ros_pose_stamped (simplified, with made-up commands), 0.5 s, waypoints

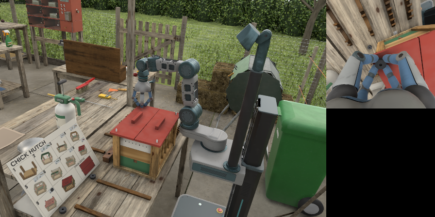R 553 -55 259, 0 0 -100, -38 93 0, 23, tips 0 -21 157, 21 0 157, 0 21 157, -21 0 157. Base. Camera 6 1245 950, 26 -85 -45, -94 -33 8
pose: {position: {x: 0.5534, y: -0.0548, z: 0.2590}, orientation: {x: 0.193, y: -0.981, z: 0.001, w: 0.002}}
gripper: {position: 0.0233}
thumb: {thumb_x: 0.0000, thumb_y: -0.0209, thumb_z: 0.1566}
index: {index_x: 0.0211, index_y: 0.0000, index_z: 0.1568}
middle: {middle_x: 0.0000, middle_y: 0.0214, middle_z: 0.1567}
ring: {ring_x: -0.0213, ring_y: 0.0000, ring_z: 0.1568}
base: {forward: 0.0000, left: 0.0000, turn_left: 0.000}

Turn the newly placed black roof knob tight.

pose: {position: {x: 0.5533, y: -0.0548, z: 0.2597}, orientation: {x: -0.339, y: -0.941, z: -0.001, w: 0.000}}
gripper: {position: 0.0084}
thumb: {thumb_x: 0.0000, thumb_y: 0.0041, thumb_z: 0.1426}
index: {index_x: -0.0139, index_y: 0.0000, index_z: 0.1328}
middle: {middle_x: 0.0000, middle_y: -0.0147, middle_z: 0.1317}
ring: {ring_x: 0.0157, ring_y: 0.0000, ring_z: 0.1318}
